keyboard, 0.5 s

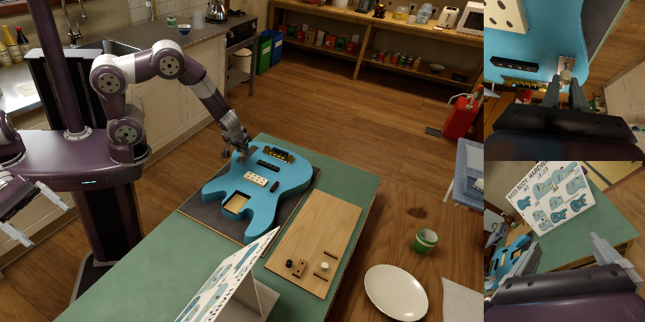R -417 594 486, 79 49 -37, -57 37 -73, 94. L 48 728 1006, 28 85 44, -84 0 54, 22. Base. Camera 1684, 4 61 79, 100 -6 0

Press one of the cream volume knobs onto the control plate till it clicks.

L> f11 s1 x22
